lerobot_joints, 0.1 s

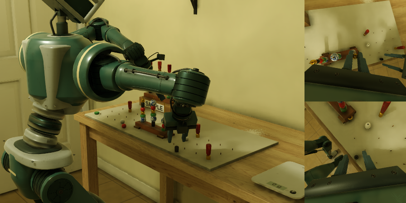R joints 101 83 -125 134 -101 42 -10, 342 -228 65, 25 43 -87, 87 -49 0, 42. L joints 105 12 -101 115 -110 71 83, 410 -62 178, 45 -22 -87, -43 -90 1, 15. Torso joints 330. Base. Camera -619 -1265 590, 61 75 -26, 77 -63 -1
{"right_j1.pos": 100.9, "right_j2.pos": 82.8, "right_j3.pos": -125.1, "right_j4.pos": 134.0, "right_j5.pos": -101.3, "right_j6.pos": 42.2, "right_j7.pos": -10.2, "right_grip.pos": 38, "left_j1.pos": 105.3, "left_j2.pos": 12.3, "left_j3.pos": -101.1, "left_j4.pos": 114.9, "left_j5.pos": -110.0, "left_j6.pos": 70.6, "left_j7.pos": 83.1, "left_grip.pos": 13, "t1.pos": 329.7, "forward.pos": 0.0, "left.pos": 0.0, "turn_left.pos": 0.0}

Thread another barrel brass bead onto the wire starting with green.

{"right_j1.pos": 100.8, "right_j2.pos": 82.7, "right_j3.pos": -125.2, "right_j4.pos": 133.9, "right_j5.pos": -101.4, "right_j6.pos": 42.0, "right_j7.pos": -10.2, "right_grip.pos": 28, "left_j1.pos": 105.0, "left_j2.pos": 11.9, "left_j3.pos": -101.2, "left_j4.pos": 113.7, "left_j5.pos": -110.0, "left_j6.pos": 70.3, "left_j7.pos": 82.4, "left_grip.pos": 10, "t1.pos": 329.7, "forward.pos": 0.0, "left.pos": 0.2, "turn_left.pos": 0.0}
